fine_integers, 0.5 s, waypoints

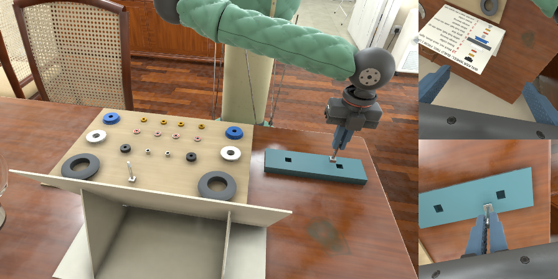R 839 176 109, -1 -1 -100, 10 99 -1, 7. L 934 77 512, 30 -33 -90, 5 94 -33, 110. Camera 1414 -126 578, -77 -5 -64, -7 100 1
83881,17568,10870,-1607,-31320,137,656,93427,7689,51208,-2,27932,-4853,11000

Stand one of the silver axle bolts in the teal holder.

83267,20782,9533,-1606,-31361,74,0,93434,7617,51210,-1,27929,-4852,11000
